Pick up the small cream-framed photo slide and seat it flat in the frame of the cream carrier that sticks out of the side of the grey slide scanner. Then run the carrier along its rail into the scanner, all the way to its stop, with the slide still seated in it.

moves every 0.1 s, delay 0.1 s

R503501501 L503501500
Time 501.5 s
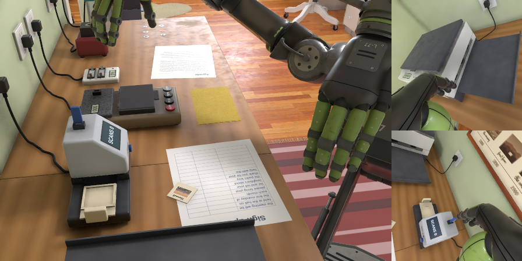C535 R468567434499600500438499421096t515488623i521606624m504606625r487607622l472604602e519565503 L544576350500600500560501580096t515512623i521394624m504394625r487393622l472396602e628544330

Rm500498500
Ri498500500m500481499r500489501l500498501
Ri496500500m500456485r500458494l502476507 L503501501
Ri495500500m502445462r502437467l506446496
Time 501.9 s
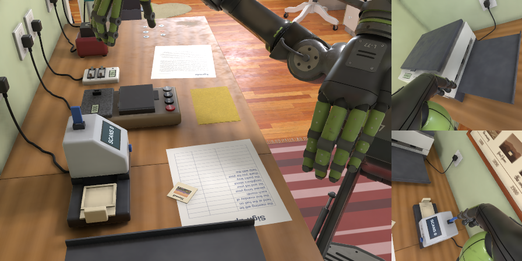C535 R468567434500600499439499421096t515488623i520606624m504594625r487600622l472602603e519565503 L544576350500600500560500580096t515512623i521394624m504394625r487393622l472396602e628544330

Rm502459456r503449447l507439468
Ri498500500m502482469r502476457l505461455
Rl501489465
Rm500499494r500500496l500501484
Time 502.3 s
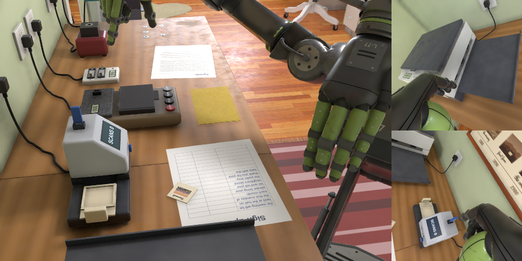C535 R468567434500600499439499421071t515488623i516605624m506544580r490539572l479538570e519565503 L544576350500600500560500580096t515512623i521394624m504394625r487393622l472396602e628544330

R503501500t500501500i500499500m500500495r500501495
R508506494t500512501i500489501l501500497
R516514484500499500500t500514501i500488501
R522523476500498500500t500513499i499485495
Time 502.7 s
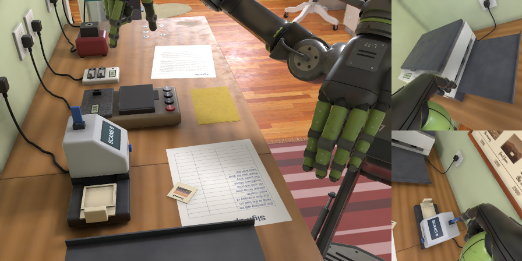C535 R469568432500600499439499421066t515491624i516601625m506544575r490540567l479539561e519565504 L544576350500600500560500580096t515512623i521394624m504394625r487393622l472396602e628544330

R525529471500497500500t500511493i500486488
R526534471500496500500t500509490i500493492
R525536472500495500500t500504494i500496492
R523539475500495500500t500503493
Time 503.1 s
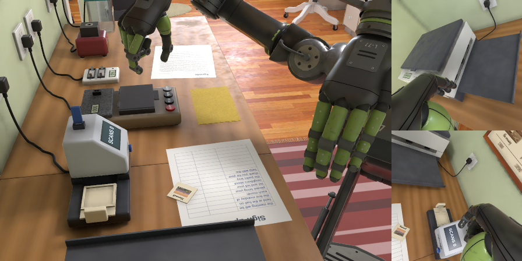C535 R479582419499600500443500418038t515510617i515583615m506544574r490540567l479539560e516570503 L544576350500600500560500580096t515512623i521394624m504394625r487393622l472396602e628544330

R521542478500496500500t500503499i500497499r500500499l500500499
R517544481499496500500t500509497i501493499m500500497r500500497l500500498e488527494
R514545485499496500500t500501498i500500499m501500500r500501500l500500499e495518499
R512542490500497500500m500500501r500500501l500500501
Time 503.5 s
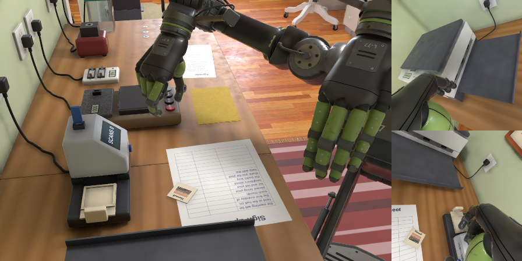C535 R487600410500600500448500414030t515515613i516577612m506544573r490540565l479539559e511579501 L544576350500600500560500580096t515512623i521394624m504394625r487393622l472396602e628544330

R508537494500498500500l500500501
R505530497i500502500
R503523499500499500500
R502515499
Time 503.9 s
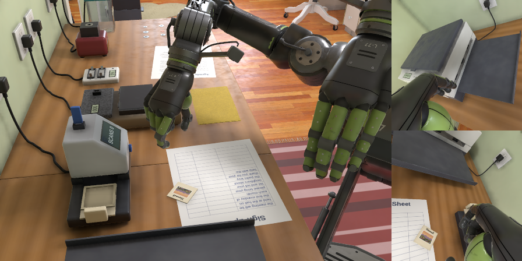C535 R489615407500600500451500413034t515512611i515581612m506544574r490540566l478539560e514577504 L544576350500600500560500580096t515512623i521394624m504394625r487393622l472396602e628544330

hold
hold
hold
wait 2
R503500500
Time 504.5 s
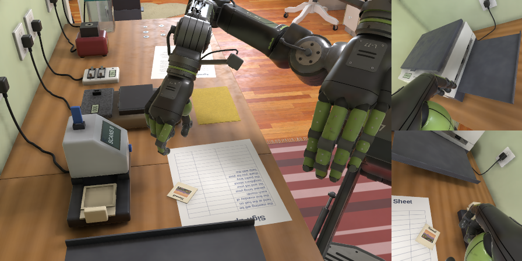C535 R489618407500600501451500413035t515512611i515581612m506544574r490540566l478539560e514577504 L544576350500600500560500580096t515512623i521394624m504394625r487393622l472396602e628544330

R504499500
hold
hold
R503502499
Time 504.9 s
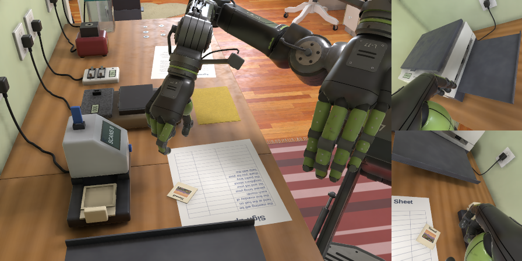C535 R489618407500600501451500413035t515512611i515581612m506544574r490540566l478539560e515577504 L544576350500600500560500580096t515512623i521394624m504394625r487393622l472396602e628544330

R504509494
R506518488
R508528484500499500500
R508534483499498500500
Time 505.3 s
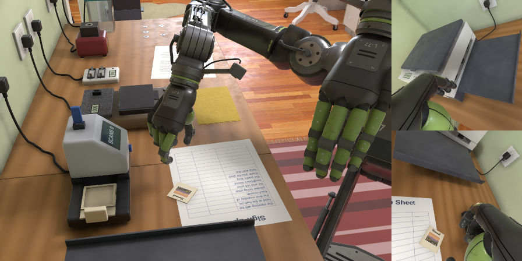C535 R491623404500600500451500413035t515512611i515581612m506544574r490540566l478539560e512580502 L544576350500600500560500580096t515512623i521394624m504394625r487393622l472396602e628544330

R506533488
R505530494
R504524498
R503519499
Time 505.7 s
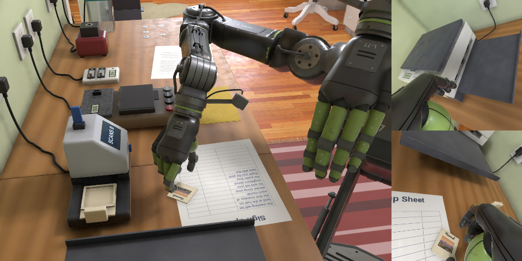C535 R492637399500600500453500412035t515512611i515581612m506544574r490540566l478539560e508586498 L544576350500600500560500580096t515512623i521394624m504394625r487393622l472396602e628544330

R502515499
R502513500
R502510500
R502507500
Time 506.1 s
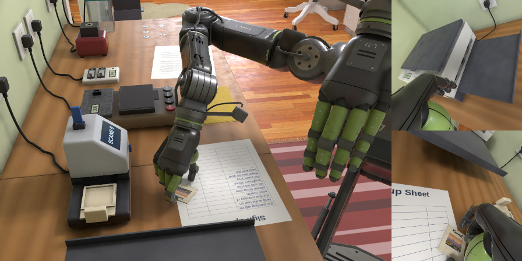C535 R492643399500600500453500412035t515512611i515581612m506544574r490540566l478539560e507588498 L544576350500600500560500580096t515512623i521394624m504394625r487393622l472396602e628544330

R502504500
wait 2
R502503500
R502505500
Rt499500500
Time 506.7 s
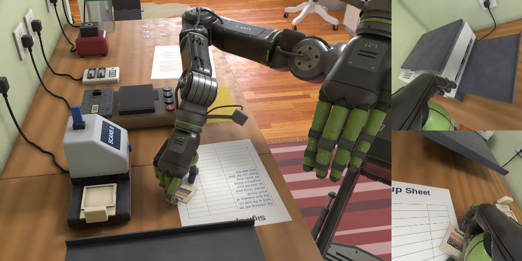C535 R492644399500600499453500412035t515512611i515581611m506544574r490540566l478539560e507588498 L544576350500600500560500580096t515512623i521394624m504394625r487393622l472396602e628544330

Ri499500501
hold
Rt499501500
R502504501501500500500
R502505501t501506496i501496497
R502506501t501505496i501495496
R502506501
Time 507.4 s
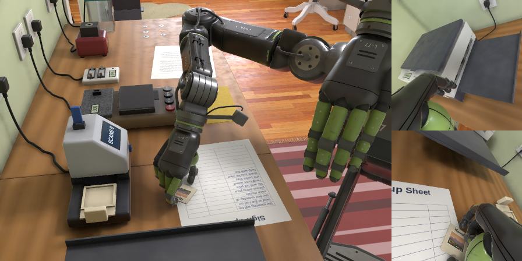C535 R492645399500600499453499412034t515513610i515581611m506544574r490540566l478539560e507588497 L544576350500600500560500580096t515512623i521394624m504394625r487393622l472396602e628544330

R503504501t501505499i500496499
Rt501504500i501495500
Rt500502500i500498500r500500499
Rt501504499i501495499m500500497r500500497l501501498
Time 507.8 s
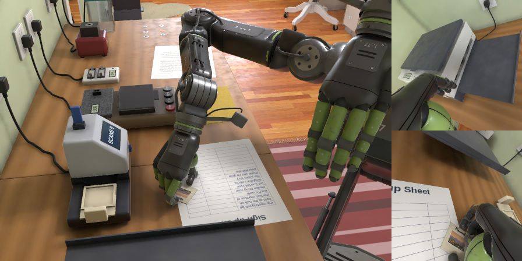C535 R492646399500600500453499412027t516518607i516577607m506544574r490540566l478539560e507588497 L544576350500600500560500580096t515512623i521394624m504394625r487393622l472396602e628544330

hold
R503503501m500500497r500500497l501500497
Rm500500497r500500497l500500498
Rm500500497r500500497l500500498
Rm500500497r500500497l500500498
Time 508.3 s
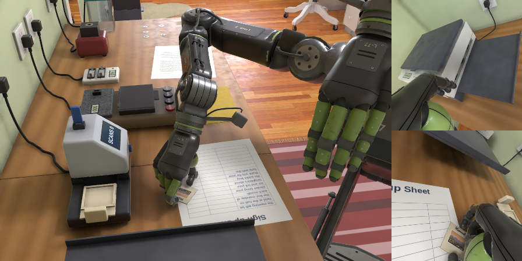C535 R492646399500600500453499412027t516518607i516577607m506544571r490540563l479539557e507588497 L544576350500600500560500580096t515512623i521394624m504394625r487393622l472396602e628544330

Rm500500497r500500497l501501498
hold
Rm500500497r500501498l500501498
hold
R503500501
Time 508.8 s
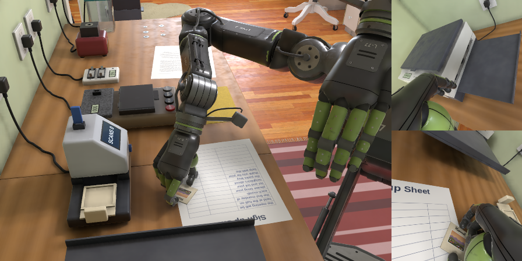C535 R492646399500600500453499412027t516518607i516577607m506544567r490540559l479540554e507588497 L544576350500600500560500580096t515512623i521394624m504394625r487393622l472396602e628544330

R503496501m500501499r500502499
R503491500
R503488500
R501482497501503501500
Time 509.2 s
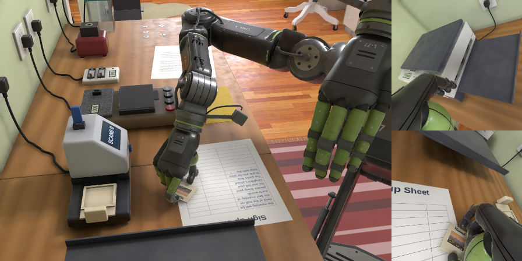C535 R492644399500600500453500412028t517518607i516577607m506545564r490542557l478541553e507588498 L544576350500600500560500580096t515512623i521394624m504394625r487393622l472396602e628544330

R497476492501507501500
R494474488502511501500
R491475487503515502500
R489478487503517502500
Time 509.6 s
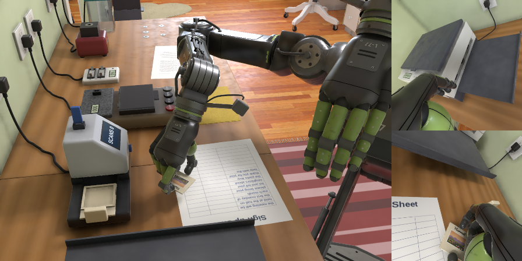C535 R490634397499600501444501417028t517518607i516577607m506545564r490542557l478541553e504597492 L544576350500600500560500580096t515512623i521394624m504394625r487393622l472396602e628544330

R487481488503518502500
R485485490503517502500
R483487490503517503500
R482490491503518503500
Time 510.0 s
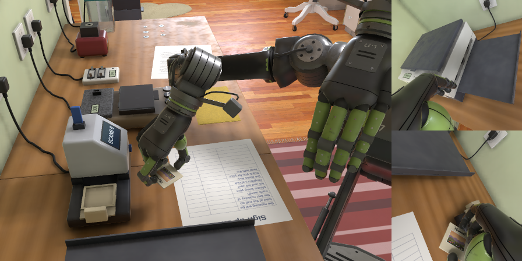C535 R483626392498600506425502434028t517518607i516577607m506545564r490542557l478541553e497609474 L544576350500600500560500580096t515512623i521394624m504394625r487393622l472396602e628544330

R481492491503518502500e494500471
R480495492503517502500e495494477
R478497493503517503500e496491481
R476499493503517503500e496489482
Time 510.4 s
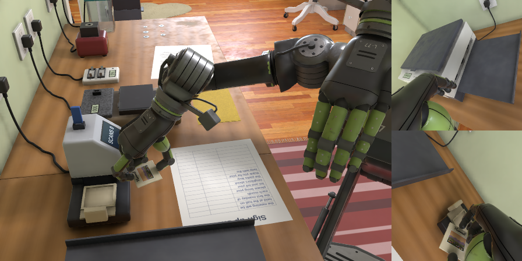C535 R474622388497599511410503456028t517518607i516577607m506545564r490542557l478541553e494609461 L544576350500600500560500580096t515512623i521394624m504394625r487393622l472396602e628544330

R475501493503517503500e497492481
R474504494503515503500e499499480
R473506494502513502500
R477509495501508501500
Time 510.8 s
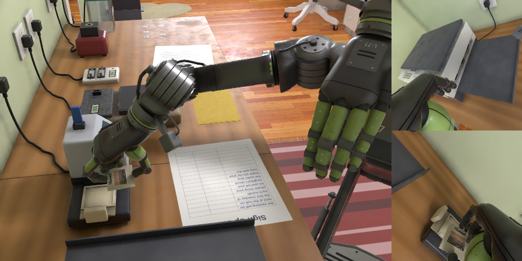C535 R462623385497599516402501480028t517518607i516577607m506545564r490542557l478541553e493606452 L544576350500600500560500580096t515512623i521394624m504394625r487393622l472396602e628544330

R482508497500503501500
R490506499
hold
hold
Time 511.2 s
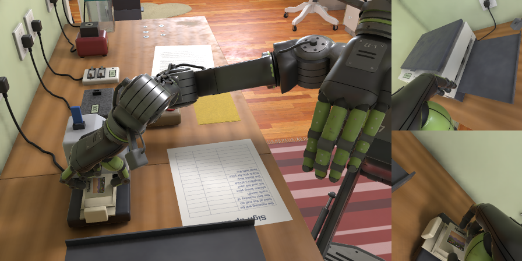C535 R453626384498598518401501487028t517518607i516577607m506545564r490542557l478541553e493606449 L544576350500600500560500580096t515512623i521394624m504394625r487393622l472396602e628544330

hold
R500504505
R498509510
R498512510
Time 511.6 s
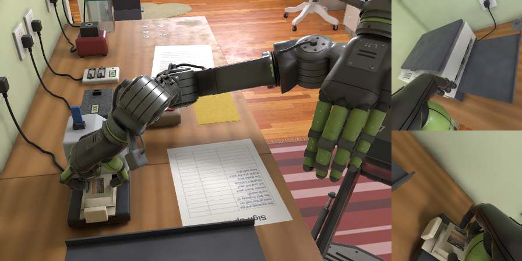C535 R452627385498598517401500487028t517518607i516577607m506545564r490542557l478541553e493607450 L544576350500600500560500580096t515512623i521394624m504394625r487393622l472396602e628544330

R498512507
R500512504
R502510501
R503508500
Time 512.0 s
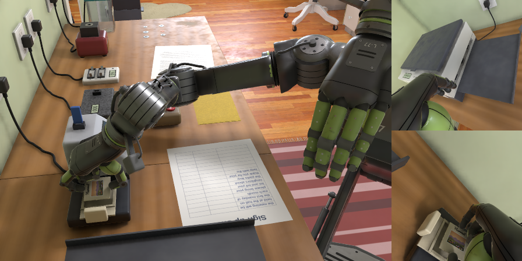C535 R451632388498598517401500487028t517518607i516577607m506545564r490542557l478541553e494608455 L544576350500600500560500580096t515512623i521394624m504394625r487393622l472396602e628544330

R502507500
R502506500
R502505500
hold
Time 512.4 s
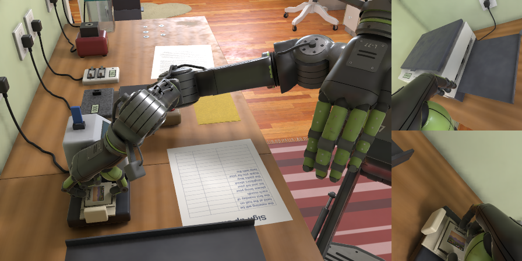C535 R451635388498598517401500487028t517518607i516577607m506545564r490542557l478541553e494610455 L544576350500600500560500580096t515512623i521394624m504394625r487393622l472396602e628544330

hold
hold
Rt500502500i500498500
Rt499500500i500499500
Rt500498500i500502501
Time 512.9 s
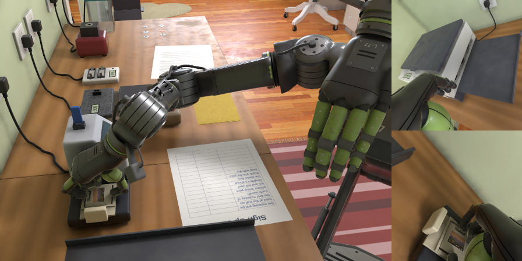C535 R451636388498598517401500487028t517518607i516577608m506545564r490542557l478541553e494610455 L544576350500600500560500580096t515512623i521394624m504394625r487393622l472396602e628544330

Rt499496502i499504504
hold
hold
hold
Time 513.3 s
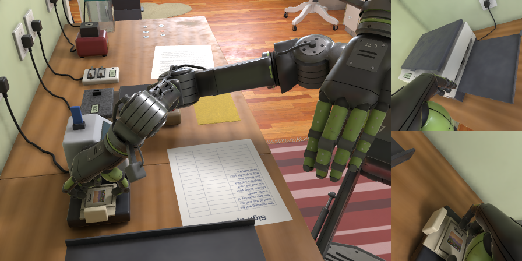C535 R451635388498598517401500487031t516515608i516578609m506545564r490542557l478541553e494610455 L544576350500600500560500580096t515512623i521394624m504394625r487393622l472396602e628544330

R501500501i500504501
R501496501i500505502
R502492500
R503492500t500499501i500500499m500499502r500500502l500500502
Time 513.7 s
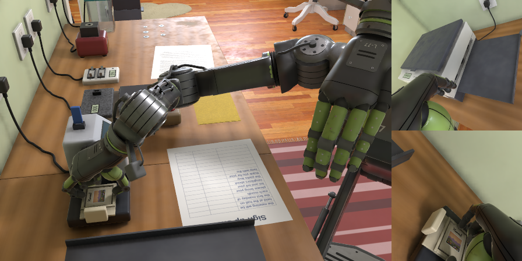C535 R451635388498598517401500487034t516514609i516581612m506545564r490542557l478541553e494610455 L544576350500600500560500580096t515512623i521394624m504394625r487393622l472396602e628544330

R503495500m500499505l500499504
Ri500498498m500500506r500497504
Rm500500506r500497504l500500503
Rm500500505r500498504l500500502
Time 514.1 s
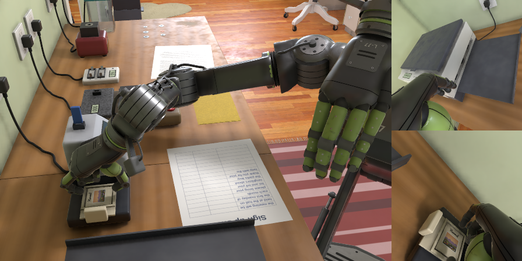C535 R451632388498598517401500487034t516513610i516581611m506544569r490541560l478540556e494609455 L544576350500600500560500580096t515512623i521394624m504394625r487393622l472396602e628544330

R503494497t500496508i499508513
R506482492t500491513i499512515m500500502r500500502l500500501
R511476484t500490512
R516478475t501494506r500501502l501499502
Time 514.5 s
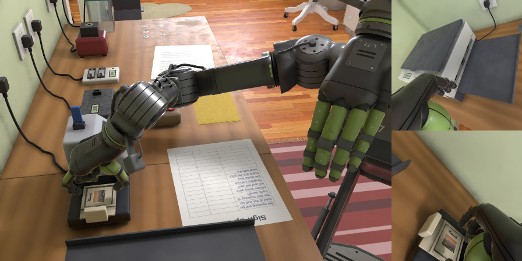C535 R451629386498598517401500487043t516509618i515589622m506544574r490539564l478540558e493608452 L544576350500600500560500580096t515512623i521394624m504394625r487393622l472396602e628544330

R520486469t501498502e502494466
R522495467t501499501e504497465
R522504470e505501471
R520514478t498499500
